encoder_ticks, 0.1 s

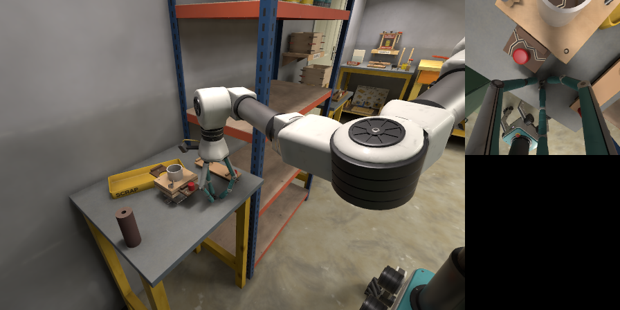R joints 80 2 95 102 108 89 -125, 422 -622 12, 0 0 -100, -94 -33 0, 24, tips 0 -19 199, 16 9 200, -15 9 200. Torso joints 257. Base. Camera 724 -187 476, -56 -65 -51, -76 65 0
2953,2076,3133,3212,3280,3064,627,24,0,-19,199,16,9,200,-15,9,200,257,0,0,2048

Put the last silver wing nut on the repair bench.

2953,2077,3132,3212,3279,3064,627,27,0,-20,199,17,9,200,-17,10,200,257,0,0,2048
